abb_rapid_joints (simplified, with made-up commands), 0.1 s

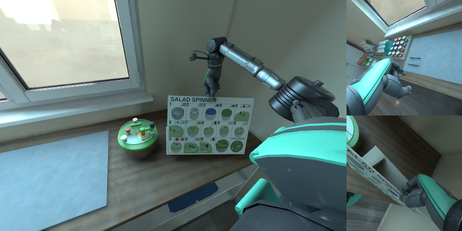R joints 82 71 -62 74 76 -111 21, 414 -507 321, -63 17 -75, 68 -36 -65, 0, tips 17 42 124, 20 55 125, 6 54 125, -10 43 56, -22 42 51. L joints 10 57 26 128 47 -110 40, 390 428 352, 0 0 -100, -86 -51 1, 21, tips 15 -22 125, 15 -72 125, 7 -43 74, -10 -40 66, -22 -39 60. Torso joints 321. Base. Head -35 35. Camera 97 -50 611, 64 -47 -61, -57 -82 3
T_ROB_R: MoveAbsJ [81.7,71.4,-61.8,74.0,76.5,-111.4,21.3], v10, fine, tool0;
T_ROB_R: g_MoveTo 0.0;
T_ROB_R: Set_thumb [16.8,41.8,123.9];
T_ROB_R: Set_index [20.4,54.6,125.3];
T_ROB_R: Set_middle [5.8,54.2,124.6];
T_ROB_R: Set_ring [-9.8,42.8,55.7];
T_ROB_R: Set_little [-21.9,41.5,50.6];
T_ROB_L: MoveAbsJ [10.0,57.3,26.1,128.0,46.8,-110.0,40.0], v10, fine, tool0;
T_ROB_L: g_MoveTo 20.6;
T_ROB_L: Set_thumb [15.0,-21.8,124.6];
T_ROB_L: Set_index [14.9,-71.8,125.0];
T_ROB_L: Set_middle [6.6,-43.1,74.5];
T_ROB_L: Set_ring [-9.7,-40.0,66.2];
T_ROB_L: Set_little [-21.6,-39.1,59.6];
Set_torso [320.6];
Set_base [0.0,0.0,0.0];
Set_head [-34.6,34.9];

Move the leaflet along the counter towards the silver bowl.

T_ROB_R: MoveAbsJ [81.7,71.4,-61.7,74.0,76.4,-111.4,21.0], v10, fine, tool0;
T_ROB_R: Set_thumb [18.9,72.8,106.9];
T_ROB_R: Set_index [18.9,33.4,115.2];
T_ROB_R: Set_middle [5.4,44.1,119.5];
T_ROB_R: Set_ring [-9.9,43.0,55.7];
T_ROB_R: Set_little [-21.2,40.7,51.3];
T_ROB_L: MoveAbsJ [10.0,57.2,26.2,128.0,46.8,-110.0,39.9], v10, fine, tool0;
T_ROB_L: g_MoveTo 20.4;
T_ROB_L: Set_thumb [15.2,-22.0,124.6];
T_ROB_L: Set_index [14.8,-71.4,125.0];
T_ROB_L: Set_middle [6.5,-43.2,74.7];
T_ROB_L: Set_ring [-9.7,-40.0,66.3];
T_ROB_L: Set_little [-21.4,-39.1,59.6];
Set_base [0.1,0.1,0.0];
